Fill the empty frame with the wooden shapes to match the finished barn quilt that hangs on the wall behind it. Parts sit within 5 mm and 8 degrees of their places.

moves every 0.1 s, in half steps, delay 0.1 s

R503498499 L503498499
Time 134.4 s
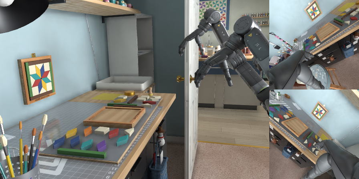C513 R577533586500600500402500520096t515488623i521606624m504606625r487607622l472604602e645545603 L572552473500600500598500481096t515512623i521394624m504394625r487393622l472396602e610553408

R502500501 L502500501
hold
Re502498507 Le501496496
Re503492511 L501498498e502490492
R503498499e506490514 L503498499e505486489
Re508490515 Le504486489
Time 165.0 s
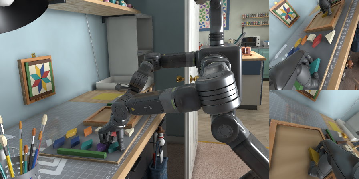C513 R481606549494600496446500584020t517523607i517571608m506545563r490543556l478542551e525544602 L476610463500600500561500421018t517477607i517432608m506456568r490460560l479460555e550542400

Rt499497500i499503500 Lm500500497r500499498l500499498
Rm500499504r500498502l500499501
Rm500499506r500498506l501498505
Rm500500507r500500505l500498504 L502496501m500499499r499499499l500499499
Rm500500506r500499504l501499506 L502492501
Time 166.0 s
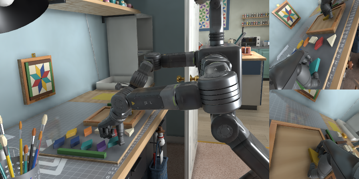C513 R481604548494600496446500584025t516519606i516574608m506544574r490541563l479539559e525543602 L476603464500600500561500421018t518477607i517432608m506455563r490458556l478458551e551542400

R533468556504452501500r500500502e526462585 L485480623501508498500
R545482579506434502500e546462621 L483496641501508498500
R551492587506426500500e565468635 L483498641503508499500
R556498589504422499500e586476642 L484496640503508499500
R557498587505422497500 L483498637503508499500e399486582
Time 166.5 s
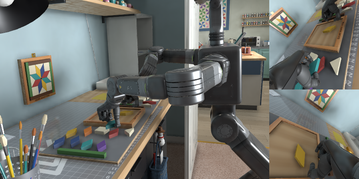C513 R489598562495600497416497554025t516519606i516574608m506544574r490540566l479539559e533535625 L471597493502600501556500417018t518477607i517432608m506455563r490458556l478458551e529539410

R556498589505420497500 L484496640502510501500e405484592
R556496589504420499500 L483496637502510501500e413490599
R555496586503422499500 L486496627502508501500e425496600
R556500584503424499500 L488500613502506501500e440498592
R546498573503432499500e624482553 L492498579502504501500e471496547
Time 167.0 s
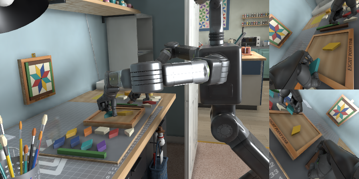C513 R503598584498600499401498489025t516519606i516574608m506544574r490540566l479539559e564531656 L467597527503600502549500413018t518477607i517432608m506455563r490458556l478458551e505536433

R541496565503440499500 L496504547e479500540
R537498557503446499500 L497510524
R533500556501448498500 L498510514500502500500
R533498556503448499500 L498502506
R530502551503452499500e546526512
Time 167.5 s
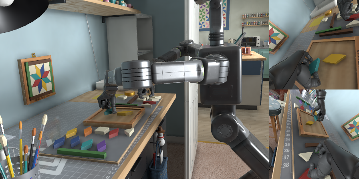C513 R513598601499600500419499441025t516519606i516574608m506544574r490540566l479539559e590530666 L465599540504600502547500412018t518477607i517432608m506455563r490458556l478458551e499536445

R526512537501462498500e532532506
R518518524500474500500
R509514511500488500500
R504508501 Lt499491496r500499499
hold
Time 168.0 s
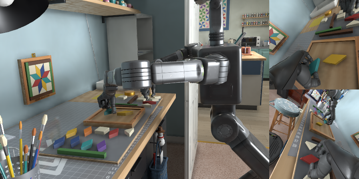C513 R518601610500600500439499421025t516519606i516574608m506544574r490540566l479539559e597535667 L465599541503600502547500412018t518477607i517432608m506455563r490458556l478458551e499537445

hold
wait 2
L501498498
L501498496
R501496496
hold
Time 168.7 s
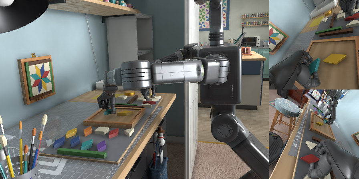C513 R518602610500600500439500421025t516519606i516574608m506544574r490540566l479539559e597535667 L465599540503600502547500412018t517477607i517432608m506455563r490457556l478458551e499537445

hold
hold
R501510496500498500500 L501506496498498506500
R501522496 L499516496495498509500
R501528496 L501520496
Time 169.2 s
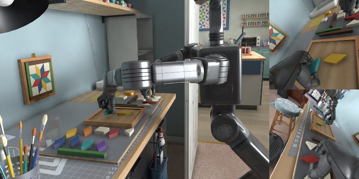C513 R518602609500600500439500421025t516519606i516574608m506544574r490540566l479539559e596535667 L465600540502600502547500412018t517477607i517432608m506455563r490457556l478458551e499537445

R501522496502498501500 L501520498499500504500
R503516497 L503516499
R503510499t500502500i500497500 L503512499
Rt501505500i501495500 L503506499
Rt501504500i501495500 L501504498t500493498i502509497
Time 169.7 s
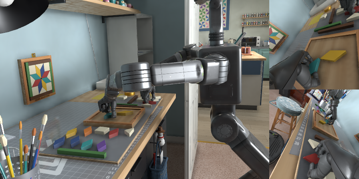C513 R518608609500600500440500420024t516519607i516573608m506544574r490540566l479539559e595537667 L465604540499600500547501412018t517477607i517432608m506455563r490457556l478458551e499538445

Ri501495500 Lt500498499i501503499
Rt500499500i500499500 Lt500501500i500499500
Rt500503499i500496498m500500499r500500499l500500499 Lt500502500
Rt500507498i501493497m500500497r500500497l500500497 Lt500503500i499498500
Rt501510497i502491496l501500497 Lt499503500i499498500
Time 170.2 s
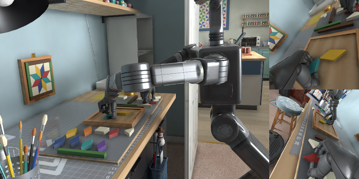C513 R518608609500600500440500420019t517522607i517569608m506544574r490540566l479539559e595537667 L465605540499600500547501412020t517478607i518430608m506455563r490457556l478458551e499539445

Rm500500497r500500497 Lt499504500i499496500
Rt501511496i502489496m500500497r500500497l501501498 Lt500502500m500501503r500502502l500501501
Ri501489496m500500497l500500498 Lt500500499i500498499m500501507r500501504l501503503
Rm500500497r500500497l500500498 Lm500502507r500503505l500502505
Rm500500497r500500497l500500498 Lt500499500m500500506r500501506l500501503
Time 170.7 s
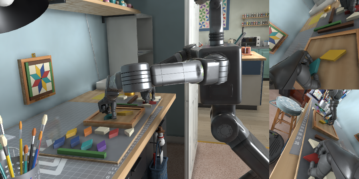C513 R518608609500600500440500420018t517524607i518569608m506544569r490540561l479540555e595537667 L465605540499600500547501412025t516482607i516426608m506456566r490458557l478460552e499539445

Lm500500505l500500502
Rm500500497r500501498l500501498 Lr500500504l501500502
hold
R501496498 L503494499r500500502
R501494498m500501498r499501499l500501499 L501478496l500500502
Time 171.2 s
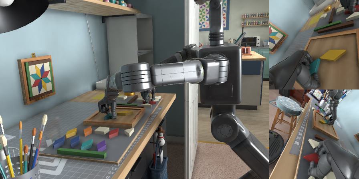C513 R518608609500600500440500420018t517524607i517569608m506544565r491541558l479541552e595537667 L465605540499600500547501412024t516481607i517426608m506457574r490460565l479461557e499539445

R501490498 L500460487500498500500r500500501
R503474499 L490458451500494500500l500500502
R500454494500502500500r500501499 L482468409500488500500e538482430
R482438476500516500500 L472484374500482500500
R458434452500530500500 L469494365501482498500
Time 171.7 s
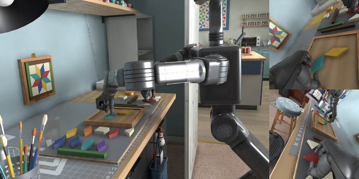C513 R518604609500600500440500420018t517524607i517569608m506545563r490542557l478542551e596536667 L463598531499600500551500414024t516481607i517426608m506457574r490460566l479461559e503536438

R439456435498544499500e424460481 L469500369501482498500
R429480424498552499500e401470474 L472500382500484500500
R423498418498556499500e387496465 L475500390500484500500e533504466
R415500411497562501500e372518452 L473498385501484498500e529496475
R408500405497568501500 L473498378500482500500e557510453
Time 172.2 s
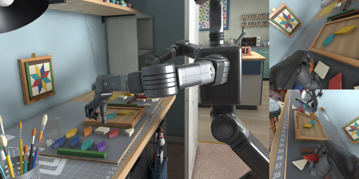C513 R504595593501600500415501447018t517524607i517569608m506545563r490542556l478542551e577529662 L455598500499600500563501423024t516481607i517426608m506457574r490460566l479461560e517537420

R402494398497572503500 L471496376501482503500e556512455
R399498393497574501500 L476506382500484500500
R402500396497572501500 L482510415500488500500
R411500408497566501500 L490516451498492499500
R439506435497548501500 L499514483
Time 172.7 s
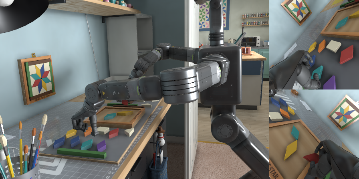C513 R479595568500600497400500504018t517524607i517569608m506545563r490542556l478542551e542532638 L449599472500600501573501432024t516481607i517426608m506457574r490460566l479461560e529539410

R462512459498532499500 L501506498
R484512485500516500500
hold
L504496501
hold
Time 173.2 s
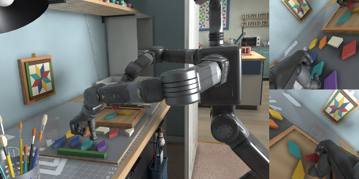C513 R469597558499600496404500529018t517524607i517569608m506545563r490542556l478542551e532535622 L448601469500600500574500433024t516481607i517426608m506457574r490460566l479461560e529539410

hold
Rt499510496r500501499
hold
hold
R503500505 L503496505
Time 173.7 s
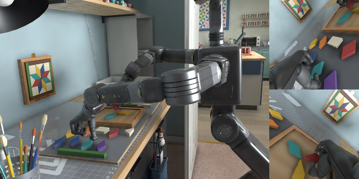C513 R469597558499600496404500529018t516524607i517569608m506545563r490543556l478542551e532535622 L448601469500600500574500433024t516481607i517426608m506457574r490460566l479461560e529539410

hold
R503498503
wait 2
R502498501 L502500501
R502504501502500501500e496496492 L502510501
R502510501504500499500e495498490 L502520501
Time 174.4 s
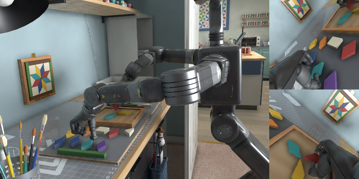C513 R470597558499600496404500529018t516524607i517569608m506545563r490543556l478542551e532535622 L448601470500600500574500433024t516481607i517426608m506457574r490460566l479461560e529539410

R502516501e495502490 L504526501500502500500
R502518501 L504522501
R504518501 L503516503
R504516501 L501508503t500498500i500503500
R502510501 L501504503t500496500i500505500
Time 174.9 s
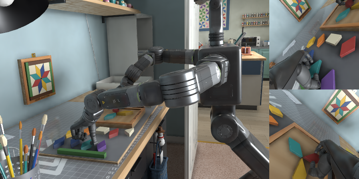C513 R469601558500600498404500529018t516524607i517569608m506545563r490543556l478542551e531536621 L448607470500600500574500433024t516481607i517426608m506457574r490460566l479461560e528541410

hold
L504498501t501496500i501505500
Rt501507497i502491496 Lt500501500i500501500
Rt500503499i500497499 Lt500497499i500504499m500500499r500500499l500500499
Rt500499500i500501500 L502496501t500493498i501507497m500500497r500500497l501500497
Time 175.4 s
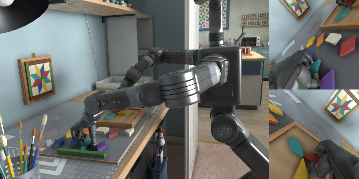C513 R469603558500600498404500529018t516524607i517569608m506545563r490543556l478542551e531537621 L448608470500600500574500433018t517477607i517431608m506457574r490460566l479461560e528541411

Rt499498500 Lt501490497i502509496
Ri500502500 Lm500500497r500500497l501499497
Rt500497500i500503500 Lt501489496i502511496m500500497r500500497l501500497
Rt500499500m500499505r500499502l500500502 Lm500500497r500500497
Rm500498507r500498506l500499503 Lm500500497r500500497l500500498
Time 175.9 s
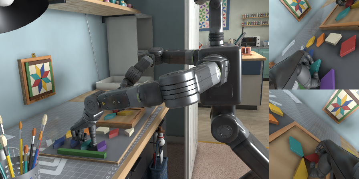C513 R469603558500600498404500529021t516522607i517571608m506545563r490543556l478542551e531537621 L448608470500600500574500433017t517477607i518432607m506457570r490460562l479460556e528541411

Rm500498508r500498504l501497504 Lm500500497r500500497l500500498
Rm500500506r500497504l501498505
R504496501t500498500i499502500m500501504r500498504l500500503 Lm500500497r500499498l500499498
R508482507500496500500m500501503l500500503 L503494503
R516466517500490500500 L503490503
